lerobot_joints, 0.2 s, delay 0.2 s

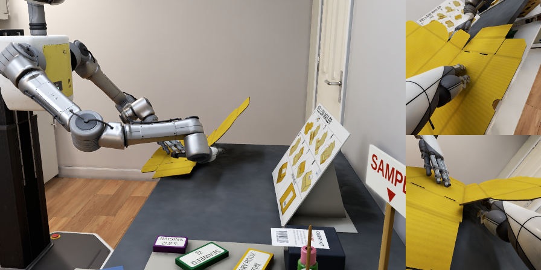R joints 48 31 -35 61 104 -63 -70, 733 -131 753, 6 37 -93, 17 91 37, 39, tips 30 105 101, 29 155 105, 5 165 110, -19 156 105. L joints 25 39 -60 125 11 -69 48, 512 78 745, 7 -3 -100, -86 51 -8, 42, tips 30 -104 102, 29 -155 105, 5 -169 106, -20 -157 105. Torso joints 672. Base. Camera 891 -1530 1275, -12 96 -26, 99 12 -1
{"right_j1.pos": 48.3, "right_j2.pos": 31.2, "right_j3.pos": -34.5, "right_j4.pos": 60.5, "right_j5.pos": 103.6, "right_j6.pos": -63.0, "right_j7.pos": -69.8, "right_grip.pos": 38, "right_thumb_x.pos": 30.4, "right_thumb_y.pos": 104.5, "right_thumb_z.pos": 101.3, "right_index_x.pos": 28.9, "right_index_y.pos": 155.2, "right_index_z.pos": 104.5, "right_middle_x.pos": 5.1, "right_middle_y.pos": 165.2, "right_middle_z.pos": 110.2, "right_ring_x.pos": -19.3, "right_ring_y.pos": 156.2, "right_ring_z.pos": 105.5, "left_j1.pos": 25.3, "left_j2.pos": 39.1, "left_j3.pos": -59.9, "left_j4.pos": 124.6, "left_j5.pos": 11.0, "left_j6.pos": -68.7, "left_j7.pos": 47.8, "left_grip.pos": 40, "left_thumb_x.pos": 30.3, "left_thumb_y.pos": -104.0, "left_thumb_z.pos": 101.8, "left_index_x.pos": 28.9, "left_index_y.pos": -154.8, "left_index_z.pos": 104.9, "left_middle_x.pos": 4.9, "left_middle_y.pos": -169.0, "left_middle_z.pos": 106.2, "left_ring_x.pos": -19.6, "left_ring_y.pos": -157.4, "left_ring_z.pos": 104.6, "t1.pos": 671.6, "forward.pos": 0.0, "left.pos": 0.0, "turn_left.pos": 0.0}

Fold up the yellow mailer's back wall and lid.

{"right_j1.pos": 48.8, "right_j2.pos": 38.5, "right_j3.pos": -41.4, "right_j4.pos": 79.2, "right_j5.pos": 95.9, "right_j6.pos": -64.5, "right_j7.pos": -53.5, "right_grip.pos": 40, "right_thumb_x.pos": 30.1, "right_thumb_y.pos": 104.7, "right_thumb_z.pos": 101.4, "right_index_x.pos": 31.2, "right_index_y.pos": 159.0, "right_index_z.pos": 99.2, "right_middle_x.pos": 4.6, "right_middle_y.pos": 166.0, "right_middle_z.pos": 110.0, "right_ring_x.pos": -19.4, "right_ring_y.pos": 156.3, "right_ring_z.pos": 105.4, "left_j1.pos": 27.5, "left_j2.pos": 38.8, "left_j3.pos": -60.3, "left_j4.pos": 123.2, "left_j5.pos": 16.8, "left_j6.pos": -71.6, "left_j7.pos": 47.4, "left_grip.pos": 24, "left_thumb_x.pos": 30.7, "left_thumb_y.pos": -103.8, "left_thumb_z.pos": 102.0, "left_index_x.pos": 29.0, "left_index_y.pos": -154.7, "left_index_z.pos": 105.0, "left_middle_x.pos": 3.8, "left_middle_y.pos": -149.8, "left_middle_z.pos": 124.5, "left_ring_x.pos": -18.6, "left_ring_y.pos": -151.4, "left_ring_z.pos": 110.8, "t1.pos": 671.1, "forward.pos": 0.1, "left.pos": 0.0, "turn_left.pos": 0.0}
